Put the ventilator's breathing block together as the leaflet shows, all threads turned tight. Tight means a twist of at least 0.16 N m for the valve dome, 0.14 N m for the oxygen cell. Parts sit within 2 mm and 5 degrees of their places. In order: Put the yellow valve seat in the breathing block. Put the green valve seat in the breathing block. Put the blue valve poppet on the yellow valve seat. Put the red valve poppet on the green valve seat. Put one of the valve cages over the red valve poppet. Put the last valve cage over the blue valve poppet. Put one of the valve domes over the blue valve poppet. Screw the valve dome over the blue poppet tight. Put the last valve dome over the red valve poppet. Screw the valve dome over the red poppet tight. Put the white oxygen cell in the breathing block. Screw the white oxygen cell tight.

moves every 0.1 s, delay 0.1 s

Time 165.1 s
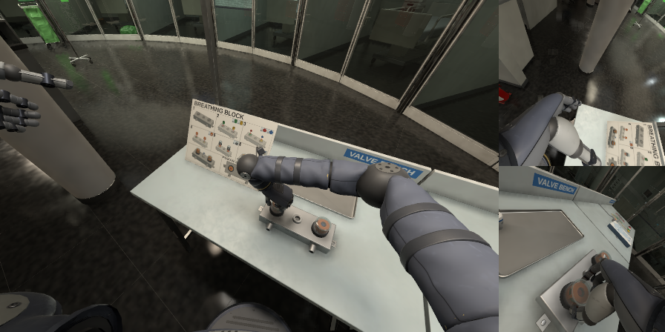C547 R526644336500600500598500481030t514515624i514576626m507545563r490542556l478542551e568576306 L409539327535566567590457495096t515512623i521394624m504394625r487393622l472396602e368525236

hold
Rt502505500i501494499
Rt500501500i500499500
Rt500498500i500501500
R500500501t500497500i500502500
Rt500496500i500503500
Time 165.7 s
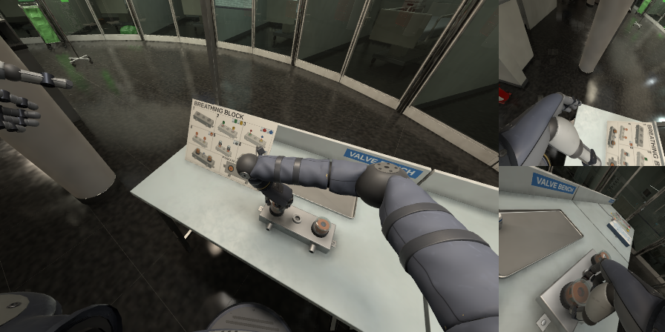C547 R526644336500600500598500481032t514514624i514578626m507545563r490542556l478542551e568576306 L409539327535566567590457495096t515512623i521394624m504394625r487393622l472396602e367525236

Rt500494500i500507500m500499502r500499502l500499501
Rt501497500i501506500m500499506r500499504l501498503
Ri501503500l501498506
R500500500500490500500m500500506r500499506l500500504
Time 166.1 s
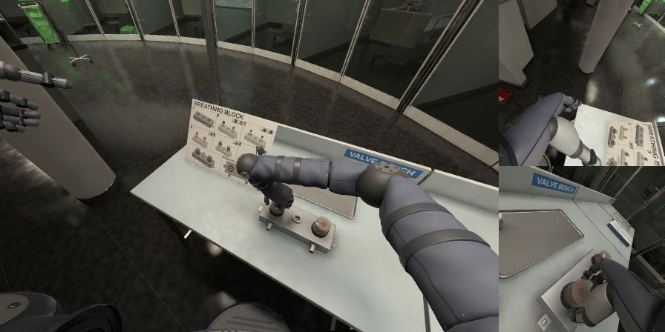C547 R526644336499600500598501481040t515510624i515584626m507544566r490541559l478540553e568576306 L409539327535566567590457495096t515512623i521394624m504394625r487393622l472396602e367525236

R500500500500470500500m500500506l500499503e509487502
R500499501500455500500r500499504l500500502
R501499500501450500500r500500502
R501500499501449500500r500500502l501500502e526478498
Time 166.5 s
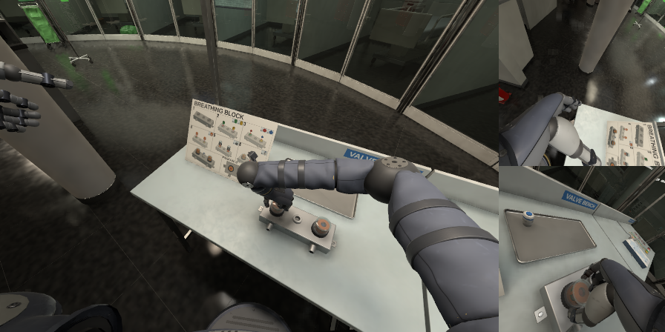C547 R526644336499600500598501520039t515510624i515584626m507544573r490540564l478540557e572572306 L409539327535566567590457495096t515512623i521394624m504394625r487393622l472396602e368525236

R500500500500449500500m499500501r500500502
R500500500500449500500e531478493
R500500500500449500500l500500501
R500500500500450500500e533477488
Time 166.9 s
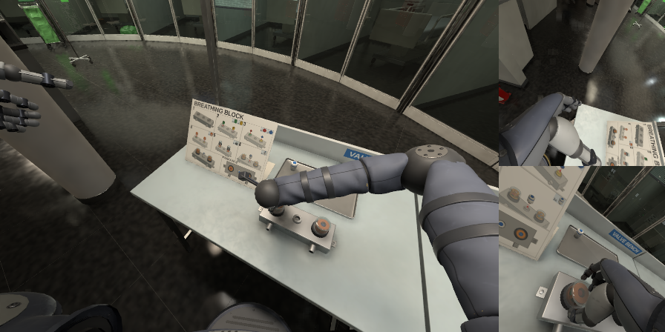C547 R526644336499600500548500588039t515510624i515584626m506544574r490540566l479539559e588560303 L409539327535565567590457495096t515512623i521394624m504394625r487393622l472396602e368525236

R500500500501450500500
R500499500501449500500e531480484
R500500500500449500500e527485484
R500500500500450500500
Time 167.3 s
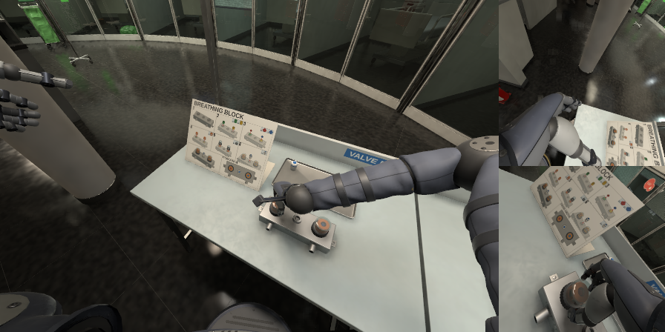C547 R525644336500600501482499598039t515510624i515584626m506544574r490540566l479539559e598553299 L409539327535566567590457495096t515512623i521394624m504394625r487393622l472396602e367525236

R500501500500451501500
R500499502500459501500e484466506
R500498504500479501500
R499498503500494501500
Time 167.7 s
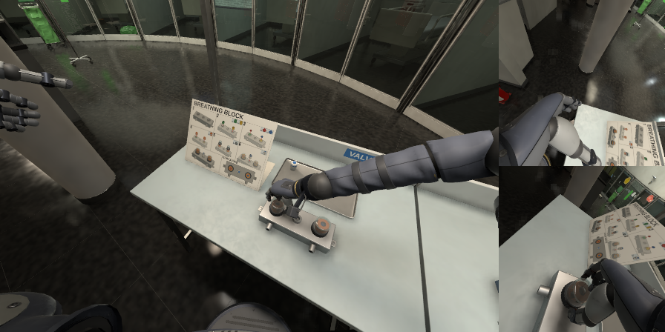C547 R525644336500600500422500563039t515510624i515584626m506544574r490540566l479539559e598542297 L409539327535566567590457495096t515512623i521394624m504394625r487393622l472396602e367525236

hold
hold
hold
hold
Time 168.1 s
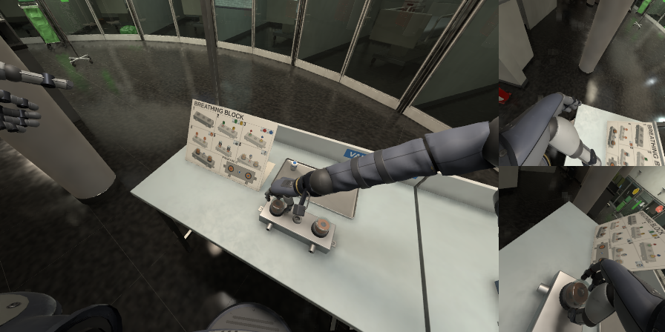C547 R525644336499600500419499558039t515510624i515584626m506544574r490540566l479540559e597540298 L409539327535566567590457495096t515512623i521394624m504394625r487393622l472396602e367525236

R500500500
R501500500
hold
hold
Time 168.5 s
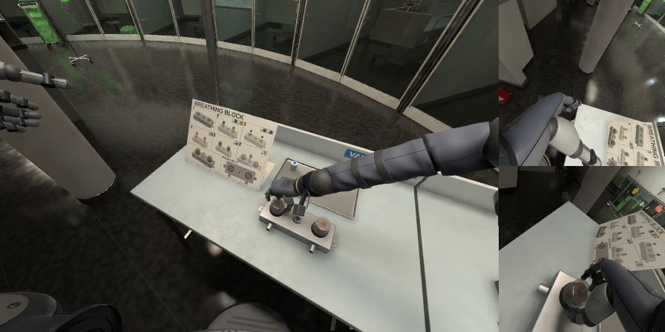C547 R526644336499600500419499559039t515510624i515584626m506544574r490540566l479540559e597540298 L409539327535566567590457495096t515512623i521394624m504394625r487393622l472396602e368525236

hold
Rt500502500i500499500
Rt500505500i500496500
hold
Rt500504500i500496500
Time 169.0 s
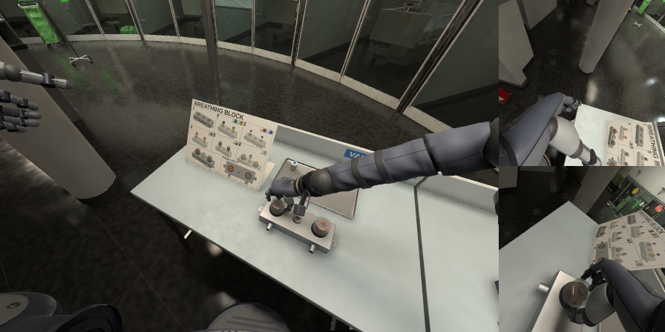C547 R526644336499600500419499559035t515512624i515582626m506544574r490540566l479539559e597540298 L409539327535566567590457495096t515512623i521394624m504394625r487393622l472396602e367525236

Rt500504500i500495500
Ri500495500
Rt500499500i500494500
Rt500501500i500497500
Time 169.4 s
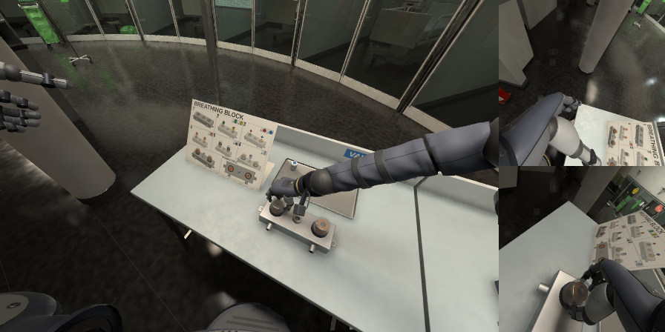C547 R526644336499600500419499559031t515514625i515577626m506544574r490540566l479539559e597540298 L409539327535566567590457495096t515512623i521394624m504394625r487393622l472396602e367525236

Rt500506499i500493499m501500498r500500498l500500499
Rt501511499i501490498m501500497r500500497l501500497
R500500500500501500500i501491498
R500501499500516500500t501512499i501489498m500500497r500500497
R500501499499534500500m500500497r500500497l501500498e526546488
R501500500499546500500t502511499i500491499m500500497l500500498e515546492 Le500501501
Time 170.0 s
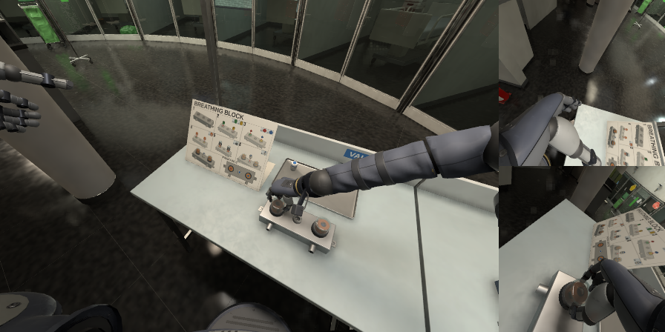C547 R526644336499600500425499566030t514515624i515575625m507544571r490540563l479540557e601545297 L409539327535566567590457495096t515512623i521394624m504394625r487393622l472396602e368525236

R501500500500550500500t503511499i501490499m500500497r500500497l500500498e498538501
R500500500501552500500m500500497r500500497l500500498
R499500501501552500500e474526514
R500500501500552500500m500500497r500501497l500501498
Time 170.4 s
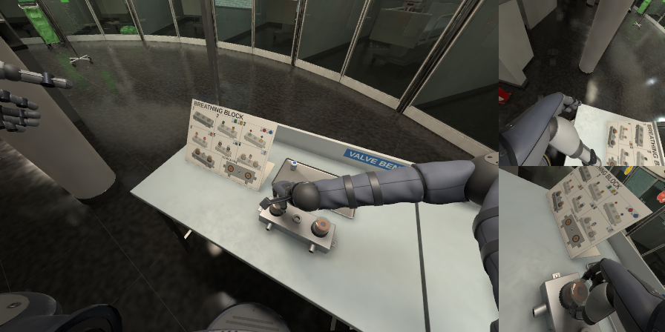C547 R526644336499600500497500600029t515516625i515576625m507544567r490540559l479540554e598564298 L409539327535566567590457495096t515512623i521394624m504394625r487393622l472396602e367525236

R500500501500552500500e462521516
R499500500499551500500e460515515
R499500501499551499500m500501498r499501499l500501499
R499500501500552499500e465520507
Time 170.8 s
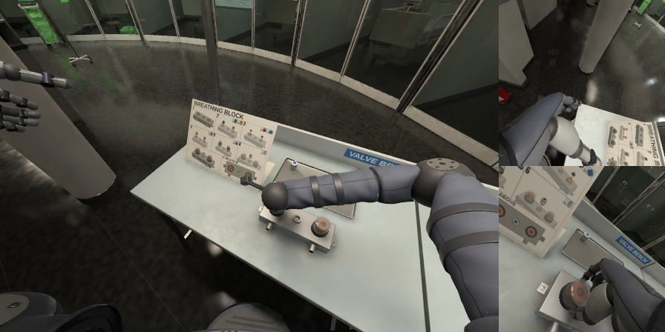C547 R526644336498600500560501580030t514515625i515575626m507544564r490541557l479541552e587570303 L409539327535566567590457495096t515512623i521394624m504394625r487393622l472396602e367525236

R500500501500552500500
R500501501499551500500r500502499l500501499e470513504
R500501501499551500500e473495507
R500500501500538500500e481488507
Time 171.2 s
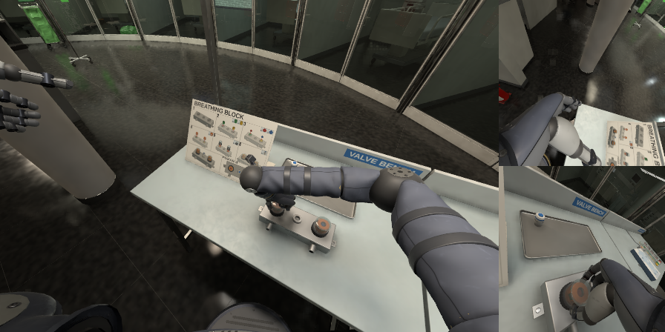C547 R526644336499600500599501515030t513515625i515575626m507545563r490541556l478542551e573578305 L409539327535565567590457495096t515512623i521394624m504394625r487393622l472396602e367525237

R500500502500518500500
R500500502
Rt505511499
Ri501491499
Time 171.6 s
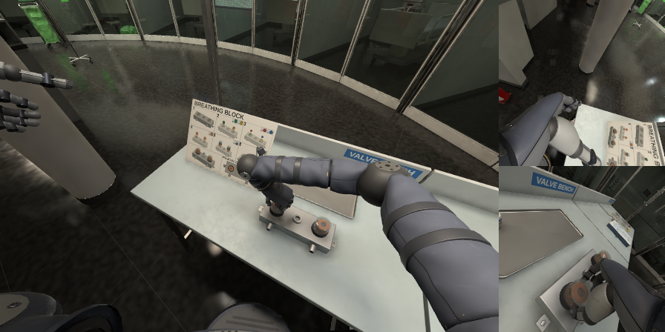C547 R526644336500600500598500481030t513515625i515575626m507545563r490543556l478542551e568575306 L409539327535565567590457495096t515512623i521394624m504394625r487393622l472396602e367525236

Rt502505500i500496500
Rt499500500i500501500
Rt499498500i500501500
Rt500497500i500502500
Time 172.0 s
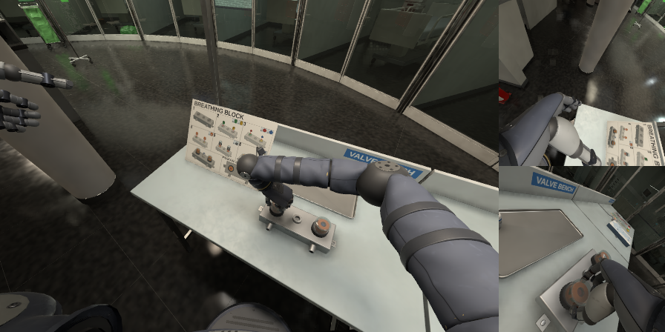C547 R526644336500600500598500481031t513515625i515576626m507545563r490543556l478542551e568575306 L409539327535565567590457495096t515512623i521394624m504394625r487393622l472396602e367525236

Rt501496500i501503500
Rt501495500i500507500m500499503r500499502l500499502
Rt501498500i500505500m500499506r500499504
Rt502499500m500500507r500497505l501498505
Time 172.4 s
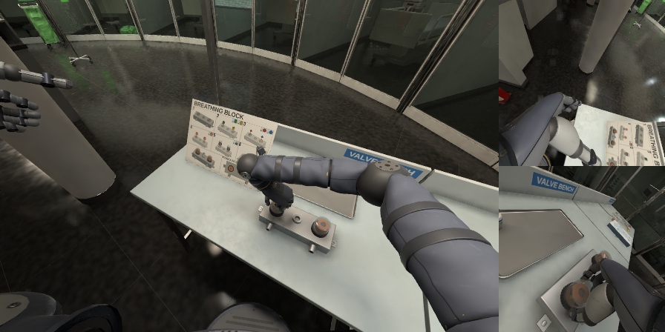C547 R526644336499600500598501481038t513510625i515582626m507544564r490542557l478542552e568575306 L409539327535566567590457495096t515512623i521394624m504394625r487393622l472396602e367525236

Rm500500506r500499506l501497504
Rm500500505l501498505
R500500500500486500500m500499504r500500504l500499504
R500500500500465500500t500501500e511485502
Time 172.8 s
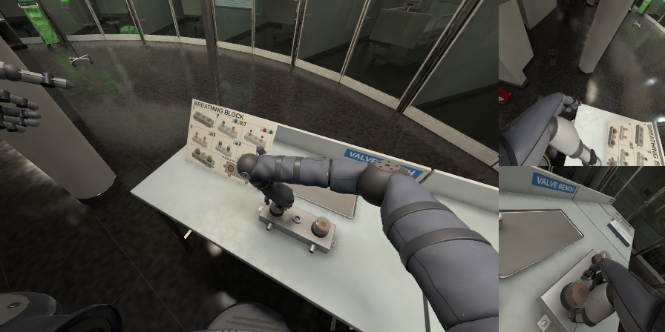C547 R526644336499600500599501483039t515510625i515583626m507544572r490541563l479539557e569574306 L409539327535566567590457495096t515512623i521394624m504394625r487393622l472396602e367525236

R500500500501451500500r500500502
R501499500501448500500
R501499500500448500500r500500501e527478497
R500500500500447500500
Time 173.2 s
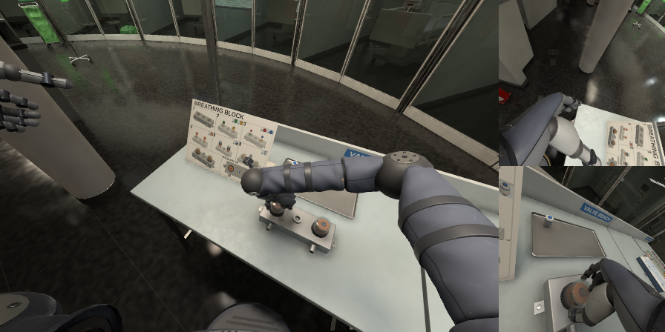C547 R526644336499600501590501544038t515510625i515583626m507543574r490540565l478539559e576568306 L409539327535565567590457495096t515512623i521394624m504394625r487393622l472396602e367525236

R499500500501447500500e531477492
R500500500501448500500
R500499500500462500500e524482491
R500499499500483500500
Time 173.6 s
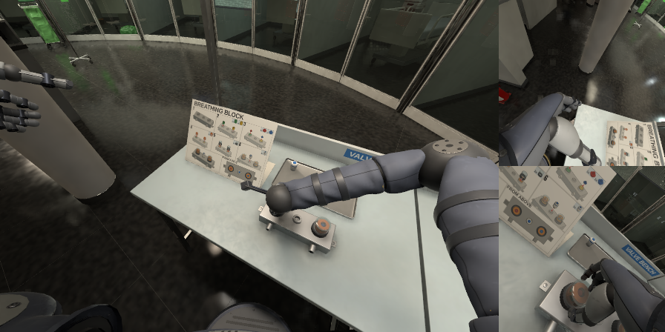C547 R526645336499600500531500595038t515510625i515583626m507543574r490540566l478539559e589558303 L409539327535565567590457495096t515512623i521394624m504394625r487393622l472396602e367525236

hold
hold
Ri500501500
Rt500504500i500497500
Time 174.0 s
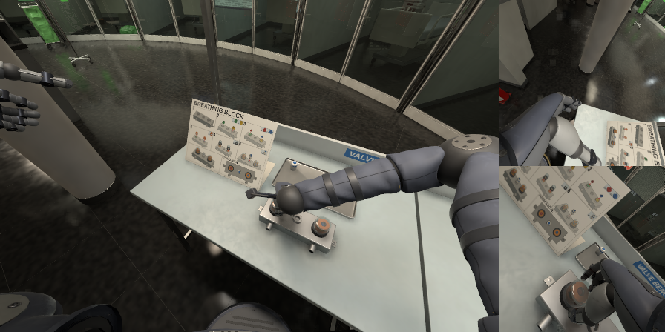C547 R526644336499600500516500599038t515510625i515583626m507543574r490540566l478539559e592555302 L409539327535566567590457495096t515512623i521394624m504394625r487393622l472396602e368525236

hold
Rt500504500
Rt500504500i500495500
Rt500499500
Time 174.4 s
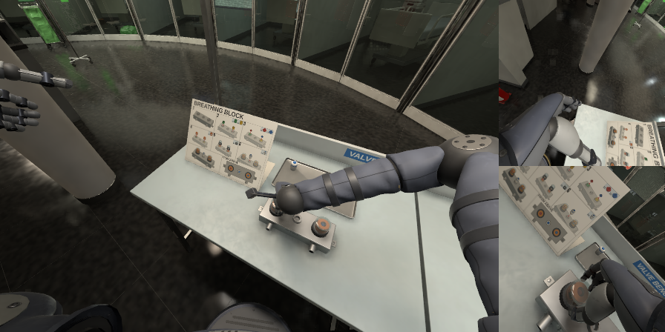C547 R526644336499600500517500599034t515513625i515580626m507543574r490540566l478539559e592556302 L409539327535566567590457495096t515512623i521394624m504394625r487393622l472396602e367525236

Ri500494500
Ri500493500
Rt500504499i500495499l501500500
Rt501511499i501490498m500500498r500500498l501501498
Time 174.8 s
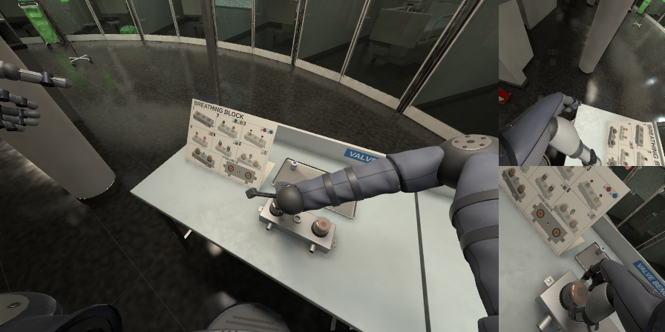C547 R526644336499600500517500599032t515512625i515575626m507543574r490540566l478539559e592556302 L409539327535566567590457495096t515512623i521394624m504394625r487393622l472396602e367525236

Rt501517498i502484497m500500497r500500497
Ri502484497m500500497l501500497
Rt501517497i502482496m500500497r500500497l501500498
R500500500m500500497r500500497l500500498
Rm500500497l500500498
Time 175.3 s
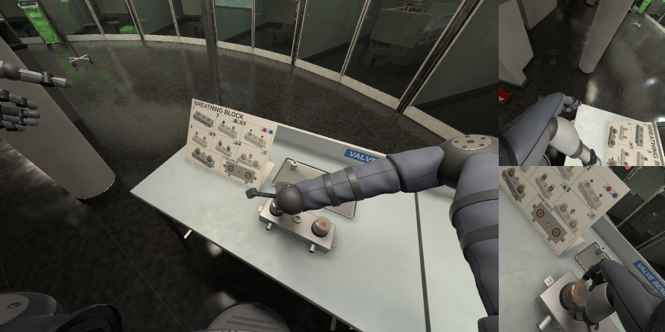C547 R526644336499600500517500599029t515515624i515575625m507543570r490540562l479539556e592556302 L409539327535566567590457495096t515512623i521394624m504394625r487393622l472396602e367525236

R500500500500512500500m500500497r500500497l500500498
R500500500500531500500
R500500500500544500500t502517498m500500497r500501497l500501498e472518510
R500500500499548500500
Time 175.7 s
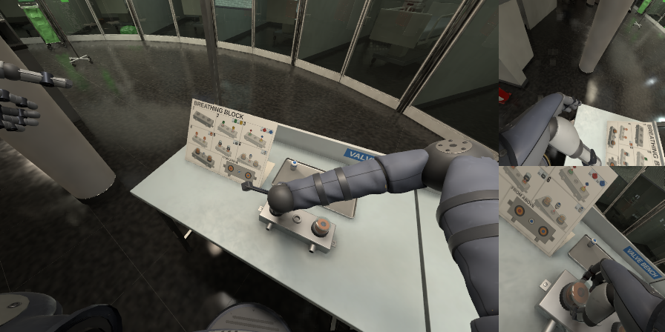C547 R526644336499600501545500589029t512515624i515574625m507543567r490540559l479540554e588559304 L409539327535566567590457495096t515512623i521394624m504394625r487393622l472396602e367525236

R501500500499548500500t506517498m500500497r500501498l500501498e470519507
R501500499500547500500t510518498m500501498r500501498
R500500498500535500500
R500500498500516500500t514518498i500484497m500502499r499501499l500501499
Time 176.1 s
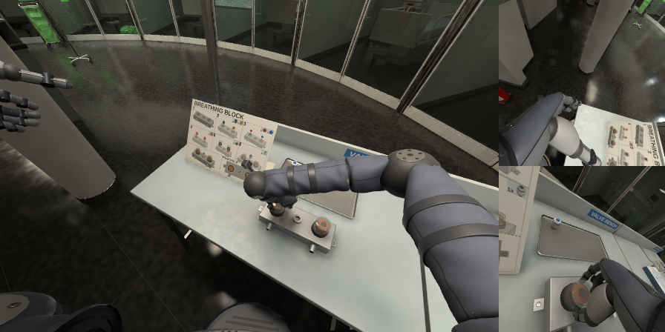C547 R526644336499600501592500540029t507515623i517573625m507544563r490541557l478541552e576567306 L409539327535566567590457495096t515512623i521394624m504394625r487393622l472396602e367525236

R499499500500504500500
R499499501500501500500t516517498r499502499
Rt514516498i501485496r500501499
Rt507508500i500492499
Rt499500500i500501500r500499500
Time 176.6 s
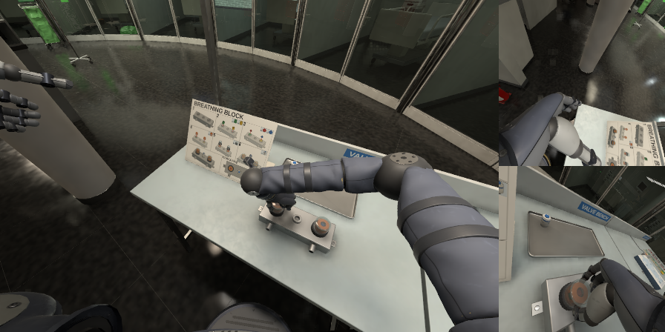C547 R526644336500600500595500533029t508516624i517574625m507546563r490543556l478542551e574570307 L409539327535566567590457495096t515512623i521394624m504394625r487393622l472396602e367525236

Rt500498500i500502500
Rt500497500i500503500
Rt501496500i500503500
Rt503492500i500509500m500499503r500499502l500499501
Rt505494501i499509500m500499506r500499506l500499503
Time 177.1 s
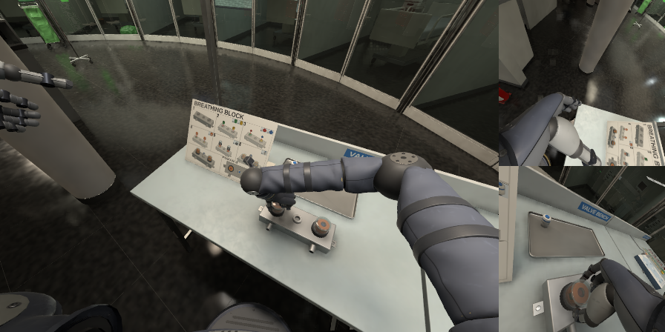C547 R526644336499600500595500532034t507513624i516577626m507546563r490542556l478542551e574570306 L409539327535566567590457495096t515512623i521394624m504394625r487393622l472396602e367525236

R500500500t506496501r500499506l501497504
Rm500500506l501498506
Rt503501500m500500505r500500502l500500504
Rm500499505r500500502l500500503
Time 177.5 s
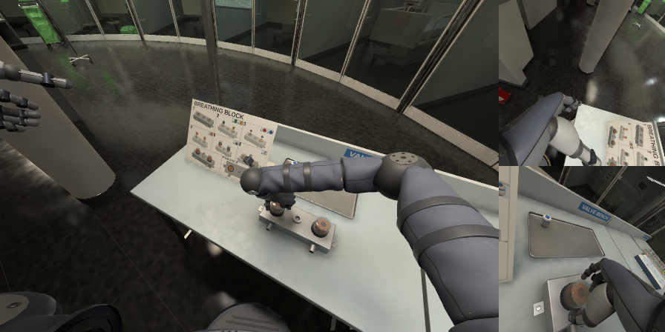C547 R526644336499600500595501532044t513507625i516586626m507544569r490541562l479539555e574570307 L409539327535566567590457495096t515512623i521394624m504394625r487393622l472396602e367525236

Rr500500502
Rt501500500r500500502l501500502
R500499500r500500502
R501491500500499500500
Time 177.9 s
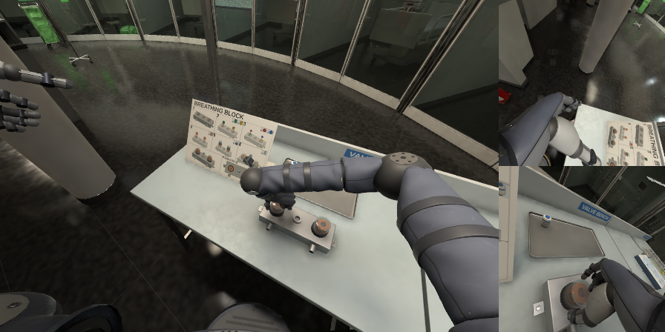C547 R526644336499600500595501532042t515508624i515586626m507543574r490541565l479539559e574570306 L409539327535566567590457495096t515512623i521394624m504394625r487393622l472396602e367525236

R501480501500498500500l500500501
R503475507500494500500r500500501
R507478514500488500500e512478500
R512485522500484500500
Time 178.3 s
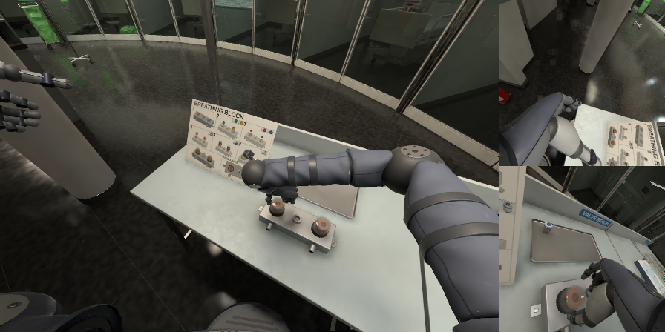C547 R527635339499600500591501542042t515508624i515586626m507543574r490541566l478539560e578563307 L409539327535565567590457495096t515512623i521394624m504394625r487393622l472396602e367525236

R514493527500482500500
R515499531500482500500
R516504534500482500500
R517506534501481500500e515496495
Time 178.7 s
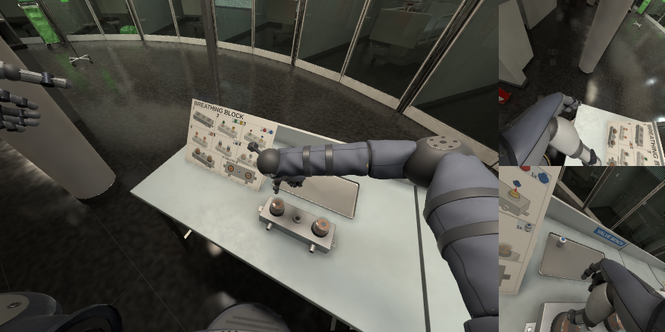C547 R533634351499600500579501562042t515508624i515586626m507543574r490541566l478539560e583559306 L409539327535566567590457495096t515512623i521394624m504394625r487393622l472396602e367525236

R516506533501481500500e513496495
R516506532501481500500e511498496
R516507532501482500500e510501496
R516508533500482500500e510503495
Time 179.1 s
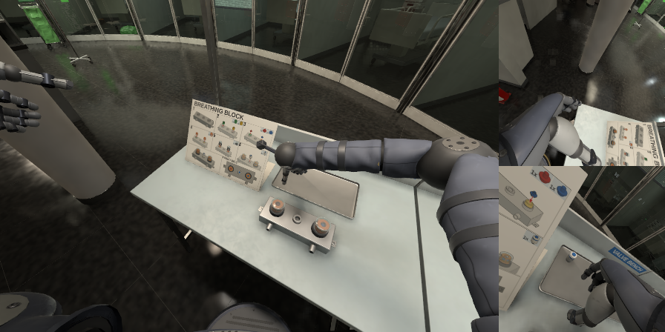C547 R540636365500600500558500582042t515508624i515586626m507543574r490541566l478539560e588557304 L409539327535566567590457495096t515512623i521394624m504394625r487393622l472396602e367525236

R516507535500482501500e506503497
R517509536501482501500e502506499
R519511539501481500500
R518512535501482500500
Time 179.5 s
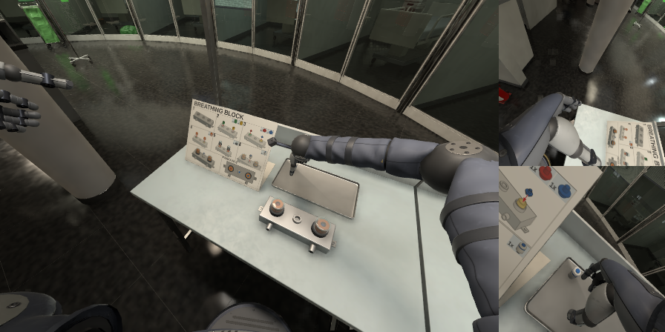C547 R547640381499600500533500594042t515508624i515586626m507543574r490541566l478539560e590560303 L409539327535565567590457495096t515512623i521394624m504394625r487393622l472396602e367526236

R513512527500483501500
R509511519501485501500
R506512512501490500500
R504509505501495500500
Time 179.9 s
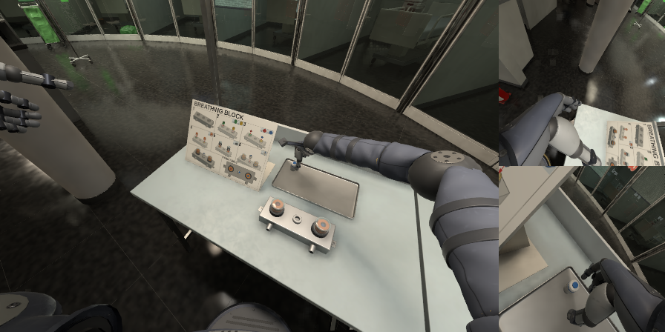C547 R553646392499600500509500600042t515508624i515586626m507543574r490541566l478539560e588566303 L409540327535566567590457495096t515512623i521394624m504394625r487393622l472396602e367526236

hold
hold
R500500500500500500500
hold
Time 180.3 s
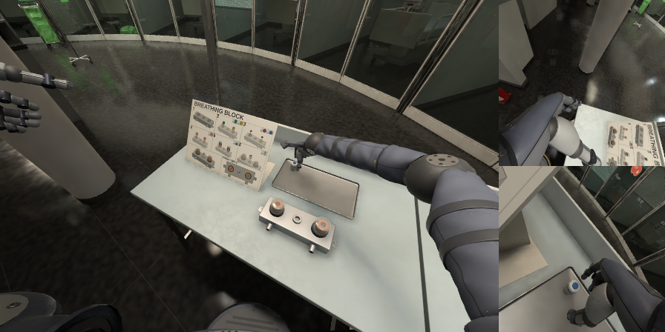C547 R553647393499600501507499600042t515508624i515586626m507543574r490541566l478539560e588567303 L409539327535566567590457495096t515512623i521394624m504394625r487393622l472396602e367526236

hold
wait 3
R499500499
hold
hold
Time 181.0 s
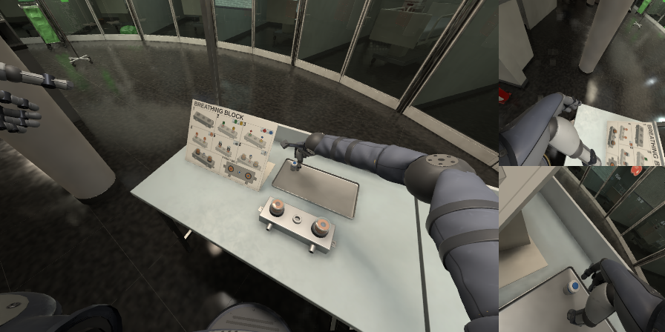C547 R553647393499600501507500600042t515508624i515586626m507543574r490541566l478539560e588567303 L409539327535566567590457495096t515512623i521394624m504394625r487393622l472396602e367526236

R500500501500499500500
R500503506500496500500t500508500i500492500
R498508511500493500500t500502500i500498500
R498513511500494500500t500507500i500493500m500500499r500500498l501500498
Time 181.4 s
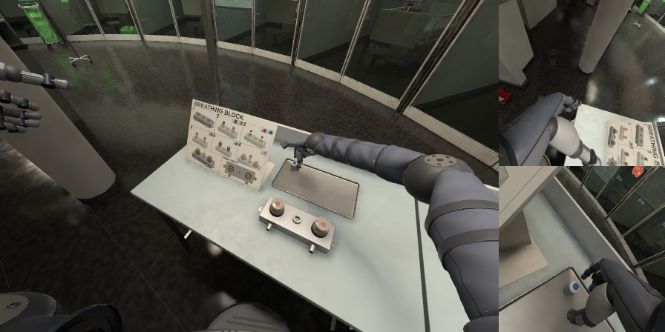C547 R553648394499600501504500600041t515509624i515585626m507543574r490541566l478539560e587568303 L409539327535566567590457495096t515512623i521394624m504394625r487393622l472396602e367526236

R499515508500496500500t500503500m500500501r500499500l501500500
R499516504i500495500
R500515501t500503500i500496500r500500501l500500501
R500509500t500499500i500498500
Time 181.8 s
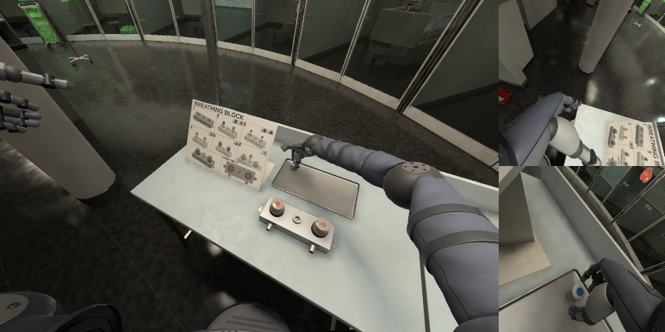C547 R552654397499600500497500600031t515514625i515578626m507543574r490540566l479539559e580574304 L409540327535566567590457495096t515512623i521394624m504394625r487393622l472396602e367526236

R500503500t500507499i500492499m500500499r500500499l500500499
Rt500502500i499500500m499500500r500500501l500500499
R500500500t500505499i500495499m500500499r500500499
Rt500502500i500497500m499500500r500500501l500500501
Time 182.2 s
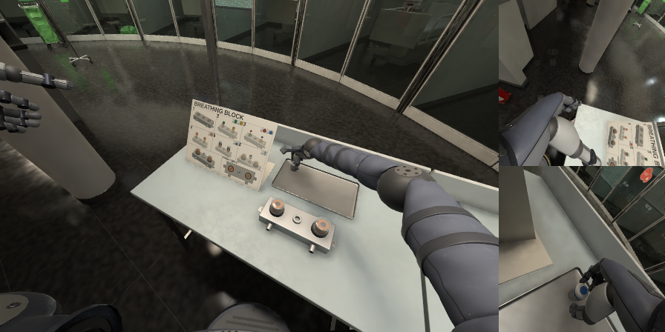C547 R552656397499600500498500600025t515518624i515573625m506543574r490540566l479539559e579576304 L409540327535566567590457495096t515512623i521394624m504394625r487393622l472396602e367526236

Rt500504500i500495500
Ri500496500m500500501
Rt500504500i500496500
Rt500504500i500495500
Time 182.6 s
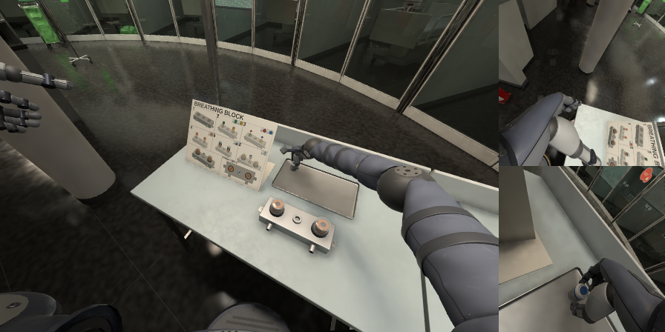C547 R552656397499600500498500600019t515522624i515569625m506543574r490540567l479539560e579576304 L409539327535566567590457495096t515512623i521394624m504394625r487393622l472396602e367526236

Rt500504500i500498500
Rt500504500i500501500
Rt500499500i500499499
Rt500504499i500492498m500500499r500500499l500500499
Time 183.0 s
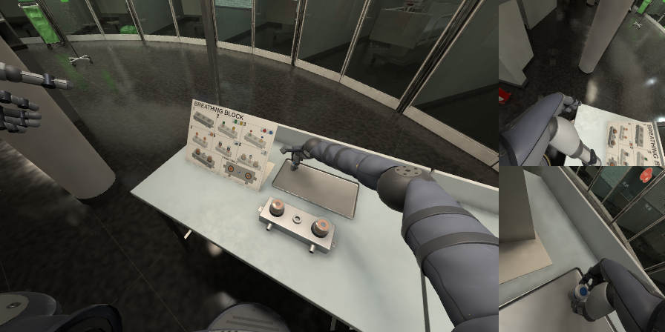C547 R552656397499600500498500600015t515525624i515568626m506543575r490540567l479539560e579576304 L409540327535566567590457495096t515512623i521394624m504394625r487393622l472396602e367526236

Rt500508498i501486497m500500497r500500497l500500497
R500498500t501514497i502485496l501500497
R500489497500497500500m500500497r500500497
R499478492500493500500t501514496m500500497r500500497l501501497e520479500
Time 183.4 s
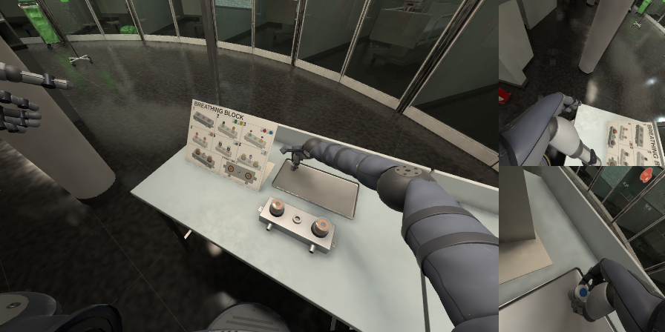C547 R552656397499600500497500600014t515525624i515565625m506543572r490540564l479539557e581575303 L409540327535566567590457495096t515512623i521394624m504394625r487393622l472396602e367526236

R499476482500488500500m500500497r500500497e531476495
R498480471500484500500m500500497r500500497
R496485460500482500500t501514497m500500497r500500497l500500498
R495488453500482500500
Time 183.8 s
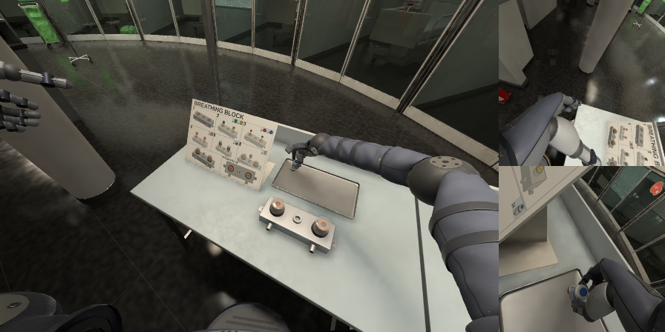C547 R552647390500600501481499598014t515526624i515565625m506543569r490540561l479540555e592567301 L409539327535566567590457495096t515512623i521394624m504394625r487393622l472396602e367525236

R494490451499482500500m500500497r500501497l500500498
R494491453499481500500e530488480
R494492455499481501500m500500497l500501498e525487482
R495493455499481501500e524489480
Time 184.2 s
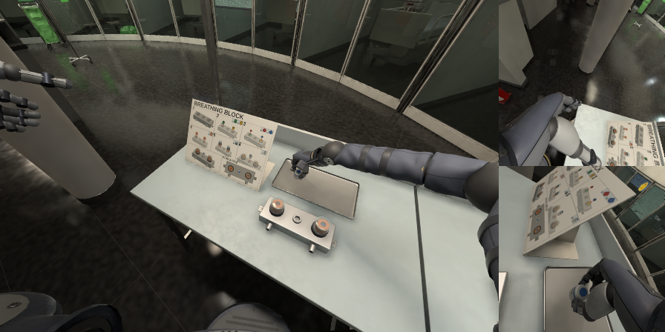C547 R549642367500600501452499588014t515526624i515565625m507544565r490541558l479540553e610560290 L409539327535565567590457495096t515512623i521394624m504394625r487393622l472396602e367526236

R495492455500481500500m500501498r500501499e522491480
R494492454500481500500e520493480
R494493451499481500500e519493480
R494493451499482500500r499501499l500501499e517492481
